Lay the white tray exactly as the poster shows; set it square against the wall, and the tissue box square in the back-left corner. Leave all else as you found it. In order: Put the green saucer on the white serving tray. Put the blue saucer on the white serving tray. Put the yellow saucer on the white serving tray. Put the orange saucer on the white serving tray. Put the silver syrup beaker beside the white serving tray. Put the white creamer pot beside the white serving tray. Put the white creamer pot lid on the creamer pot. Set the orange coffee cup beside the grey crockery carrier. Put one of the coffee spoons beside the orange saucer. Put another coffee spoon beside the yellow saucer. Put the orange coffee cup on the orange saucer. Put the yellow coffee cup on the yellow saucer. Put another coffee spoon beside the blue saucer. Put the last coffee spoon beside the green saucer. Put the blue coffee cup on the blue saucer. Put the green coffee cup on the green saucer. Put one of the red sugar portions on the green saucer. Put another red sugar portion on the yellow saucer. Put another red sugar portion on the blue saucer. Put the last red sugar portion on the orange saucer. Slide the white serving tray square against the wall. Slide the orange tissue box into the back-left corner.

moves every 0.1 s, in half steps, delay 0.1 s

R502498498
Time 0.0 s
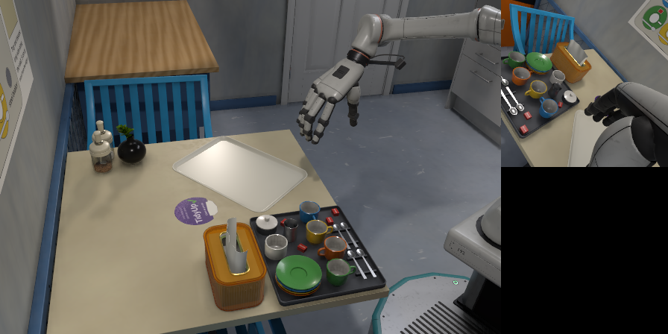C533 R566661555501600499421500439136t521485675i530648677m506649678r482650673l460647646e667577515

Ri499500500m500497500
Ri497500500m500473498r500485502l500497502
R500500500i494500500m501438479r501441491l502469509
Ri493500499m502425446r502417458l509424494
Rm503448440r503433425l510416454
Rm502480460r502472437l506449436
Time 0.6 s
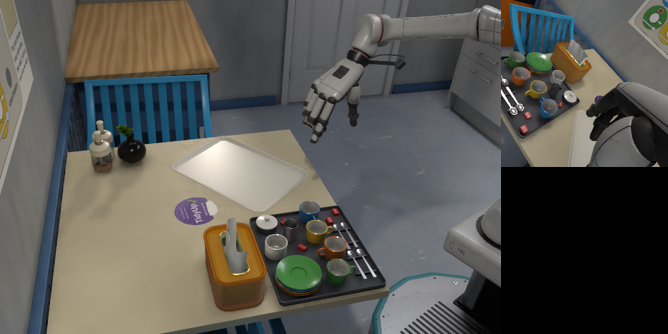C533 R566662555501600499421500439103t521484675i523645677m507571637r484570644l467584648e667577515

Rr501496469l501488453
Rm500499491r501500493l500502480
Rr500500497l501500495
Rr500500498l501500497 B500497498
B500488491
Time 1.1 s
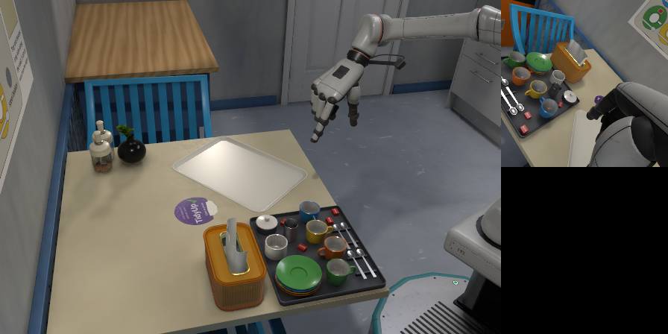C533 R566662555501600499421500439097t521484675i522643678m509562606r486557595l470554587e667577515

B499476483
Rl500501499 B498465475
B497455467
R500500502 B497447461
B497440456
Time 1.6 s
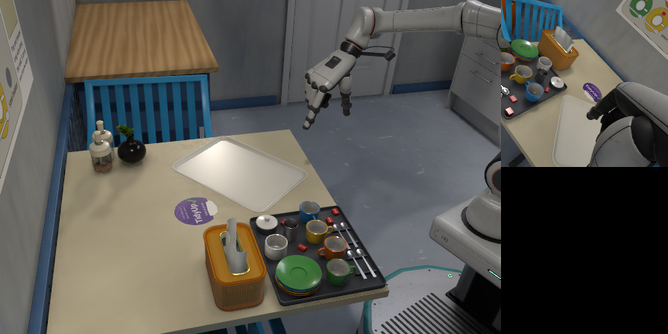C533 R561661580500600500416500446097t521484675i522643678m509562606r486557594l469555585e657577535

B496436453
B495434451
B495435452
B496439455
B496442457
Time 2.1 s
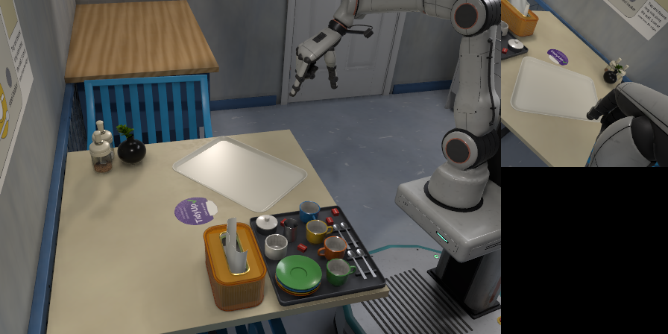C533 R557662633500600499408500462097t521484675i522643678m509562606r486557594l469556585e644577571

B497448461
B498457468
B499467475
B499478484
B500490492
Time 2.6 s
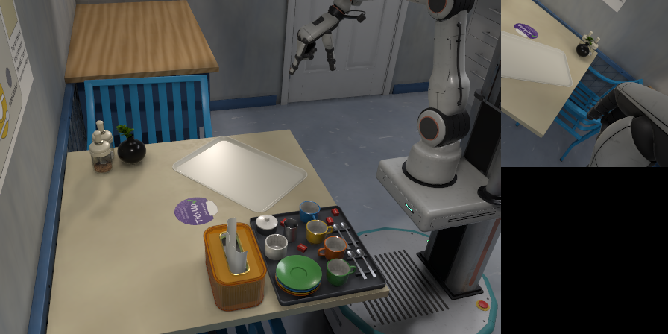C533 R561662669500600499404500474097t521484675i522643678m509562606r486557594l469556585e639577594

hold
hold
hold
hold
hold
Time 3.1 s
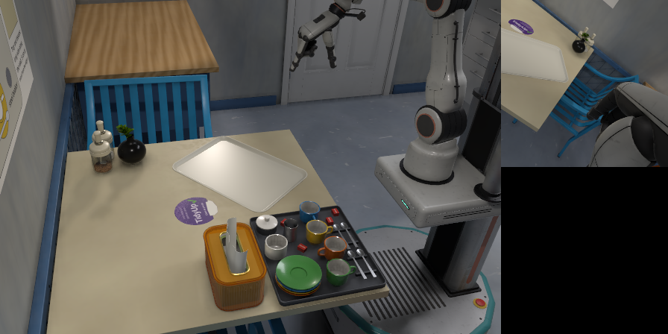C533 R561661671500600499403500474097t521484675i522643678m509562606r486557594l469556585e639577595

hold
R500466498t500502500i499500500
R502432498t500507501i500497500
R502404496t500509501
R501396494t500508501i500496500
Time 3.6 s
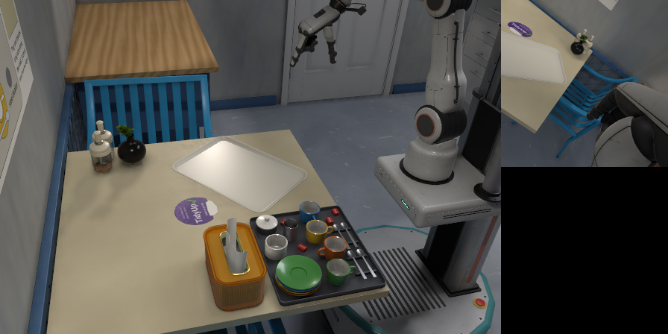C533 R561652671500600499403500474090t522489676i521640678m509562606r486557594l469556585e640576593

R498394484500502500500t500504501
R497402474t500509502i500491502m500500498r500500498l501500498
R496420460498504498500t500502500i500499500m500500499r500501500l501500500
R494434448498506500500t500506501i500494501m500500499r500500499l501500499
R493454434500506500500t500517501i500483501m500500496r500501497l500501497
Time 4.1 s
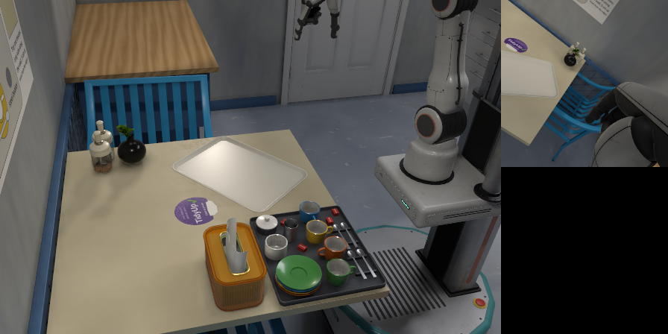C533 R560627665500600499403500477078t522499678i521634679m509562605r486557593l470556584e643575587

R493466422500508500500t500498499i500502499m500500501r500500501l500500501
R492480408500510500500t500501500i500500499m500500501r500500501l500500501
R489490397500510500500t500489498i500511498m500500503r500500502
R488496389498510500500t500494499
R488498389498512502500
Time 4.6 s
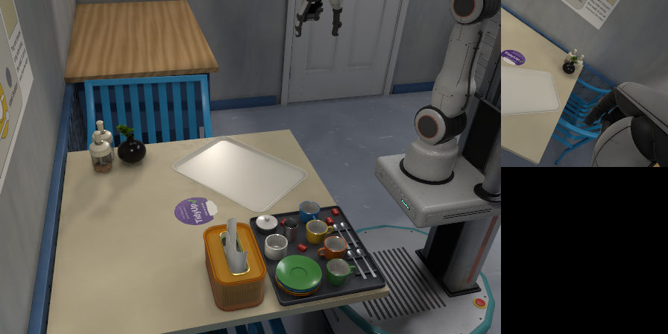C533 R558621641501600500401501485075t522501677i521632678m509562605r486557593l469556584e654574569

R490500386500512502500
R490500386500512502500
R488498391498512502500
R490498409498510502500
R494498448
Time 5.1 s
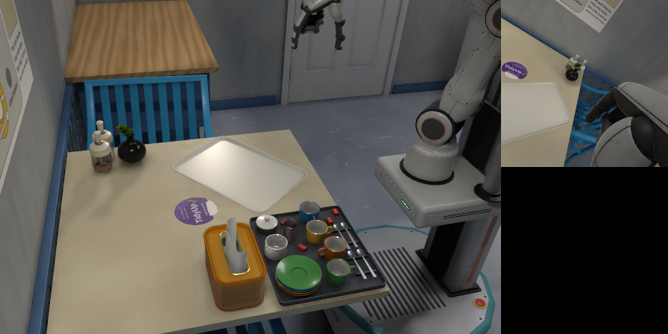C533 R554621611500600500400500497080t522497677i521635678m509562606r486557593l470556584e672578560

hold
hold
R500500502
hold
R500510500e498508500
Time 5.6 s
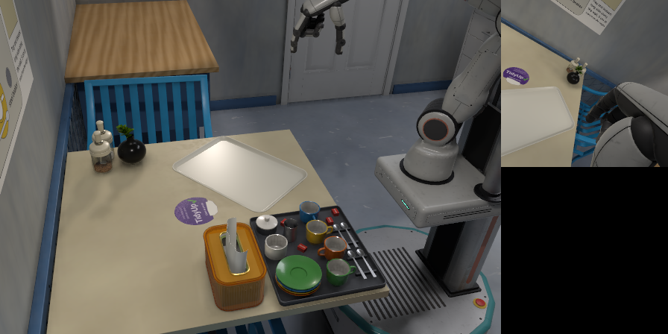C533 R554621607500600500400500498080t522497677i521635678m509562606r486557593l470556584e674579560

R500524500e498524500
R500540500e498538500
R500552500e500544500
R500550502e500542500
R500542500e500540500
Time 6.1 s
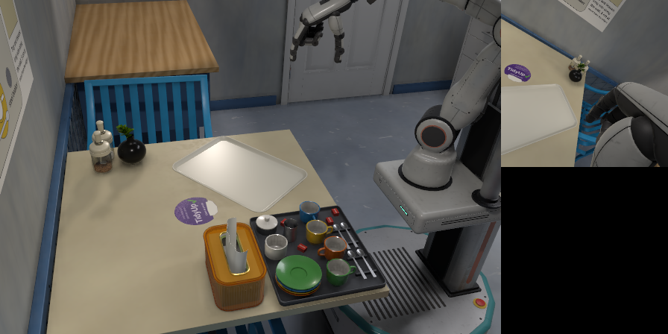C533 R554631607500600500400500498080t522497677i521635678m509562606r486557593l470556584e674588560

R500536500e500540500
R500538500e498540500
R500530500e496540502
R500514500e496526502
hold
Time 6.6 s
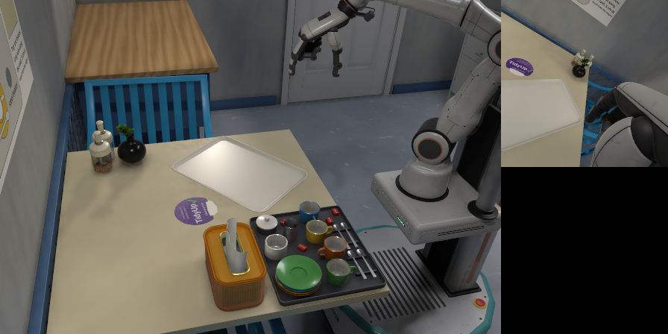C533 R554640607499600500400499498080t522497677i521635678m509562606r486557593l470556584e674598560

hold
hold
hold
R475510489500502500500
R447520474500504500500
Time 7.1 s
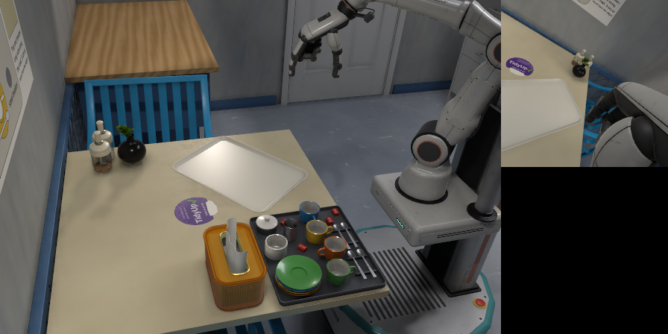C533 R552640606499600500400499499080t522497677i521635678m509562606r486557593l470556584e673597561

R429528456500506500500
R423530442500508502500
R426532428500510502500
R433532419498510502500
R444530412498510504500
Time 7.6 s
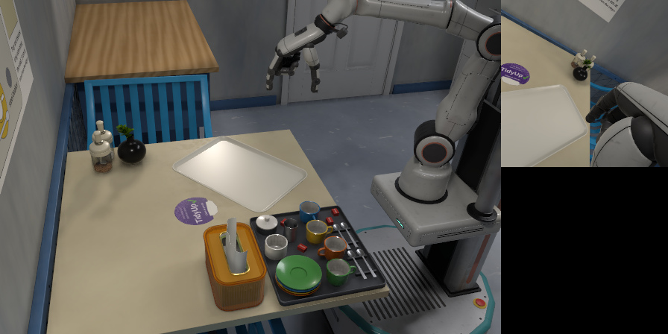C533 R533649590501600500400501506080t522497677i521635678m509562606r486557593l470556584e666595571

R456530408498510504500
R465528403498512502500
R473526398498512502500
R478524396500510502500
R487524397498510502500
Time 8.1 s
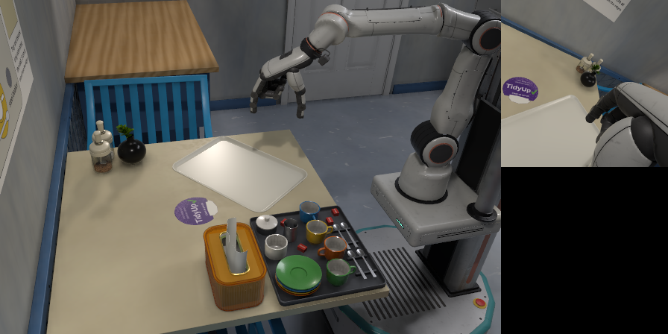C533 R523656564500600500401500517080t522497677i521635678m509562606r486557593l470556584e660594576

R492524394498512502500
R497524396498512502500
R501524395498510500500
R505524397498510500500
R509524396498510500500
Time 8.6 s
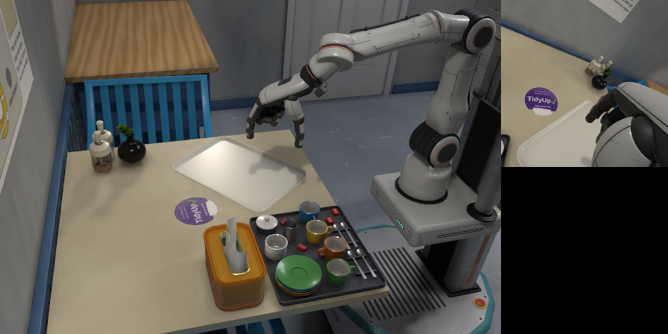C533 R523663535499600501404499528080t522497677i521635678m509562606r486557593l470556584e650593575

R511524396498510500500
R513524400498510498500
R517526398498510498500
R519528399498510500500
R519528401498508500500
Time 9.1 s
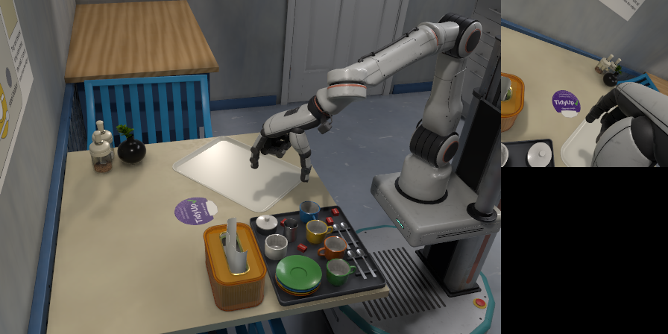C533 R526670507499600501407499538080t522497677i521635678m509562606r486557593l470556584e638594566

R521530401498508498500
R523532401498508498500
R524534403498508498500
R524538407498508500500
R524544409498508500500
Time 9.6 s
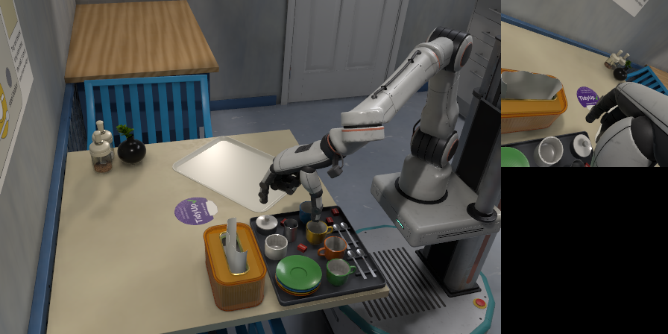C533 R531678483499600501410499545080t522497677i521635678m509562606r486557593l470556584e630598553

R524550411498508500500
R520556421498506498500
R517562432498504498500
R511556455
R506540477
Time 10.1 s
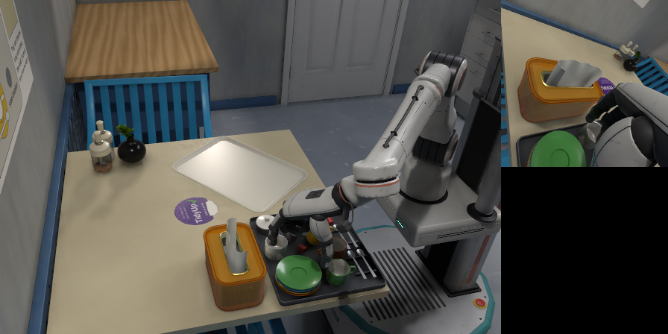C533 R537695460500600502414499550080t522497677i521635678m509562606r486557593l470556584e623608533

R501518494498500500500
R500504500498500500500
hold
hold
hold
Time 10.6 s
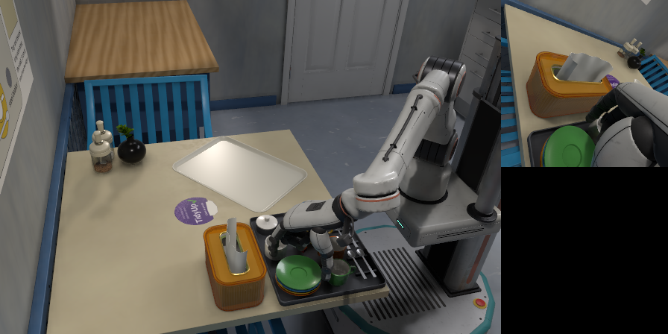C533 R537698459499600501414499550080t522497677i521635678m509562606r486557593l470556584e622609532

hold
R502496504
R502494504
hold
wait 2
R502512504
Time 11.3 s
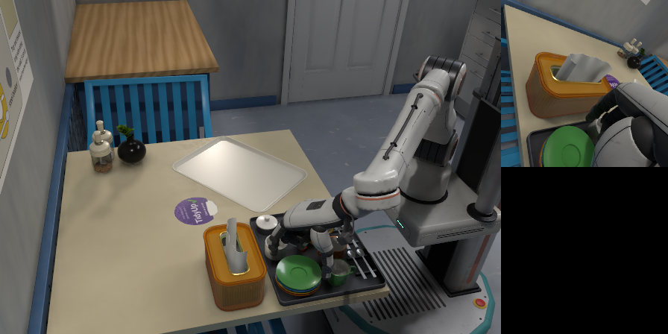C533 R537698459499600500414499550080t522497677i521635678m509562606r486557593l470556584e622609532

R505524506
R505532506
R504532504
R502526504
R500516502
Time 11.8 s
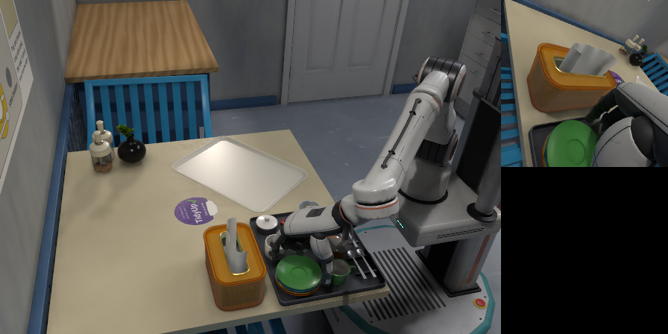C533 R538704460500600501414499550080t522497677i521635678m509562606r486557593l470556584e622609531

R500508502
hold
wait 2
Rt500505500i500494500
Rt500511500i500488500
Rt500507500i500495500
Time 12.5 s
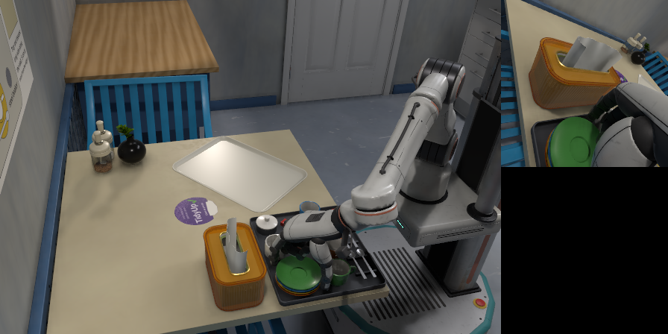C533 R538707460499600501414499550075t522500677i521632678m509562606r486557593l470556584e622610531

Rt500508501i500492501m500500498r500500499l501500499
Rt500521501i501479501m500500495r500500496l501500496
Rt501534500i502465500
R502482504t501534499m500500495r500500496l501501496
R503454508t501537498i502464498m500500496r500500496l501501496
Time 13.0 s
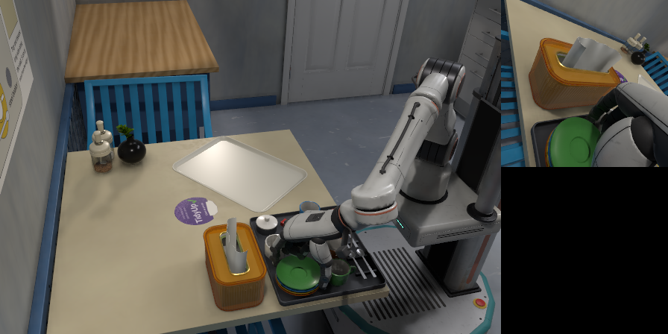C533 R538706460499600501414499550070t522503677i521628678m509562600r486557589l470556580e622610531

R500432522500498500500m500500496r500501496
R497426545500494500500m501500496r500501496l500501497
R496440573500490500500m501500496r500501496l500501497
R494458593500486500500m500500496r499501496l500501497
R493476605500484500500m500500496r499501497l500501497
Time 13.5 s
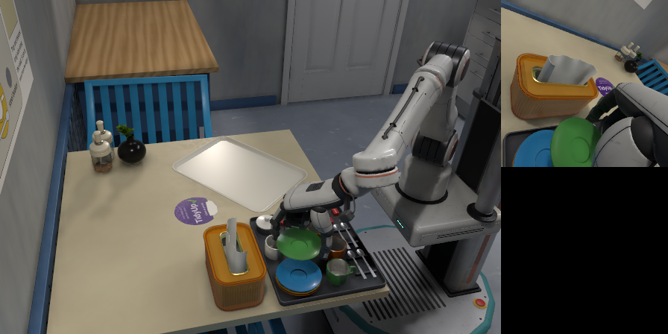C533 R537690474499600500410499544070t521503677i521628678m509562593r486558582l470558575e628601546

R494490609500484500500
R492496614500482502500m500501497r500502498
R492498614500482502500
R492496614502484502500
R492498614502484500500
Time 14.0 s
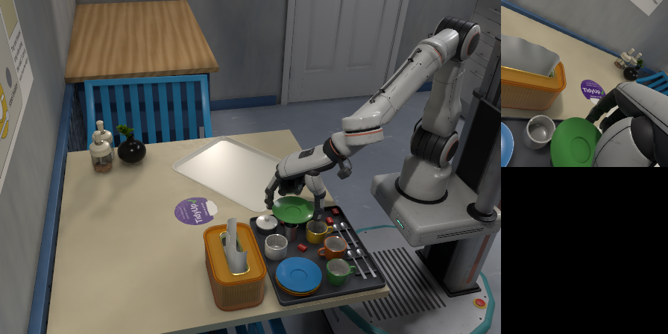C533 R535689504499600500404499528070t521504677i521628678m509563589r486560580l469559573e641594567

R494498609502484500500
R494498611502484502500
R492498612502484502500
R492500612502484502500
R492502612502484502500
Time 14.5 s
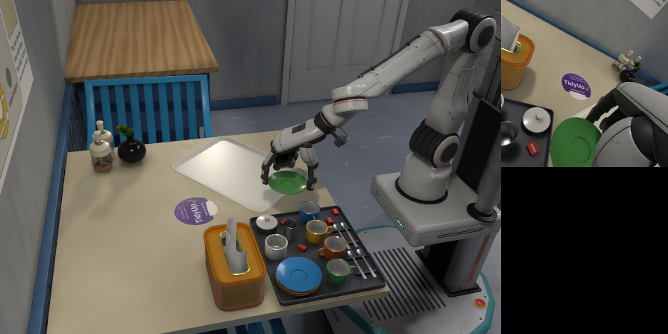C533 R533690533499600500401499512070t521504677i521628678m509563589r486560580l469559573e655593578

R492508614502484502500
R494514607502484500500
R493524601502484500500
R492534591502486502500
R494550577502490502500
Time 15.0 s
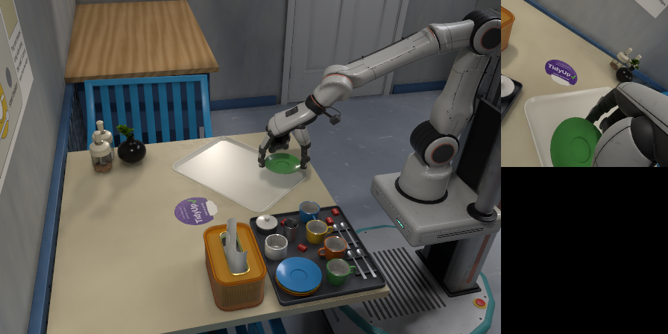C533 R531695561499600499400499497070t521504677i521628678m509563589r486560580l469559573e661594576

R497558561502492500500
R498554534
R499538512502498502500
R502520502
hold
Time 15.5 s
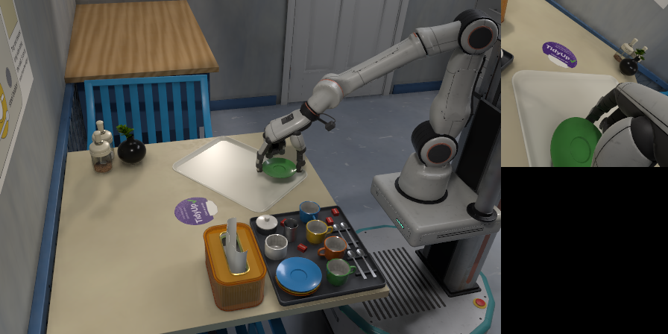C533 R530707569499600500400499492070t521504677i521628678m509563589r486560580l469559573e655593575

hold
hold
hold
hold
R500500498
hold
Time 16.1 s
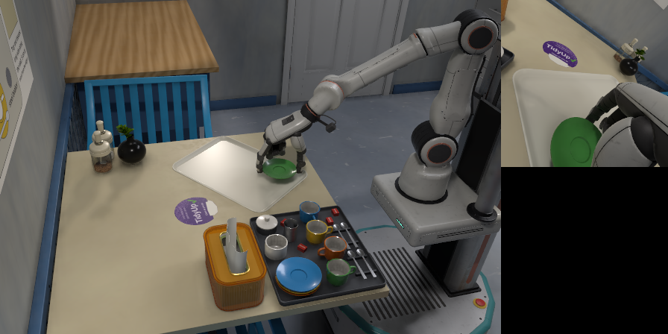C533 R530707569498600500400498493070t521504677i521628678m509563589r486560580l469559573e654593575

hold
hold
R498508500
R496518498500498498500
R498520498
R500514500
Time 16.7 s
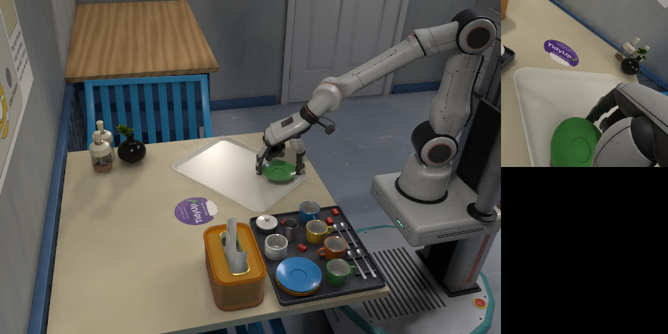C533 R530709569499600500400499492070t521504677i521628678m509563589r486560580l469559573e652593575

hold
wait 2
Rt501518500i501482500
Rt501500500i500500501
Rt500499500i500501500
Rt500499500i500501500
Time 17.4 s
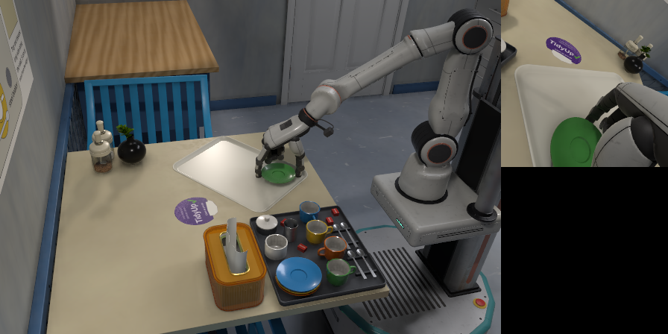C533 R530711569500600500400500492074t522502677i521630678m509563589r486560580l469559573e651593575

Rt500499500i500501500
Rt500498500i500501500
Rt500496500i500503500
hold
Rt500497500i500501500
hold
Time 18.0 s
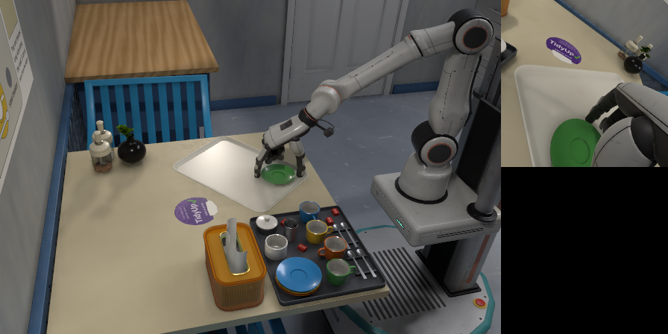C533 R530711569500600500400500492080t521497677i521634678m509563589r486560580l469559573e651593575

R500486500
R502462498t500501500
R502444482500496500500t500502500i500501500m500499505r500498503l501498503
R504444459500488500500i500502500m500498510r501498509l500499505
R505454437500482500500m500498510l500499504
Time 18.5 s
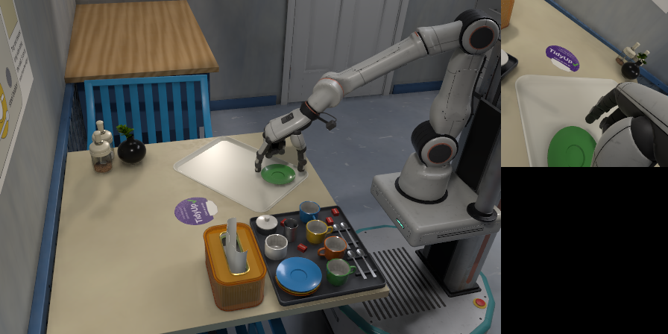C533 R530702565499600500401499488079t522498677i521635678m509561594r486558584l469557576e656593575

R509464415498476500500m500500509r500499504l500498507
R509474400498472500500m500501506r499500503l501498506
R509482398498472500500m500501504r499500503l501499505
R509488396498470498500
R509494396498470498500m500500501r500500503l500500502
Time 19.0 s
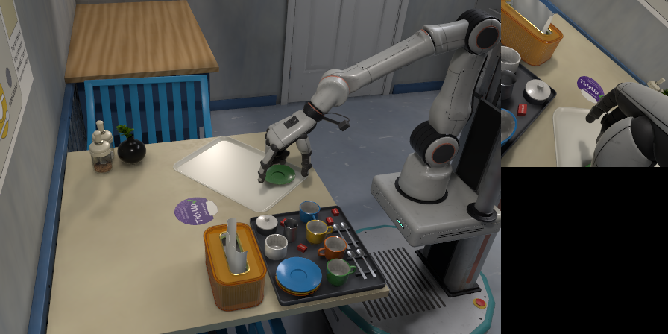C533 R532695542498600501406499467079t522498677i521636678m509562604r486558591l470556583e657593576

R508498392498470500500
R508498394496472500500
R508498394496472500500
R509500396496472500500
R511500396496470500500
